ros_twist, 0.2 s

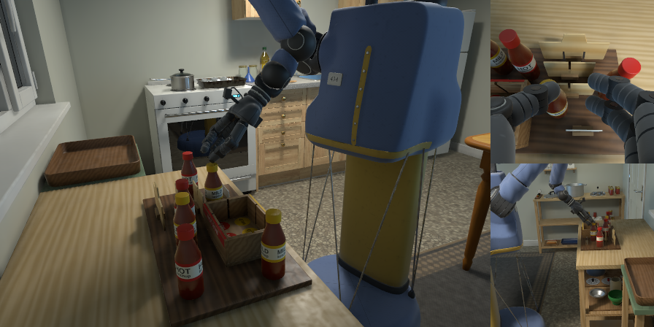R 659 -64 169, 67 -21 -71, -33 -94 -3, 32, tips 0 -26 177, 15 28 178, -15 28 178. Base. Camera 1108 639 443, -58 -74 -35, -78 63 -3

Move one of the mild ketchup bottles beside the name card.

twist: {linear: {x: 0.019, y: 0.068, z: 0.053}, angular: {x: -0.04, y: 0.09, z: 0.00}}
gripper: {position: 0.042}
thumb: {thumb_x: 0.000, thumb_y: 0.000, thumb_z: 0.000}
index: {index_x: 0.000, index_y: 0.000, index_z: 0.000}
middle: {middle_x: 0.000, middle_y: 0.000, middle_z: 0.000}
cmd_vel: {linear: {x: 0.000, y: 0.000}, angular: {z: 0.00}}
